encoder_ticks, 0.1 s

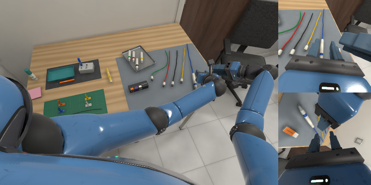R joints 15 41 60 56 -89 -8, 718 -195 151, 33 77 -55, -13 61 78, 35. L joints -42 43 49 -49 -62 -114, 706 -142 117, 81 17 -56, 21 -98 0, 38. Torso joints 703. Camera 96 22 752, 50 17 -85, 32 -95 0
2218,2511,2726,2685,1039,1960,35,1575,2543,2603,1489,1344,748,38,703

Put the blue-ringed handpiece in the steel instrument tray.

2218,2508,2732,2685,1037,1963,35,1575,2544,2602,1490,1344,747,38,699
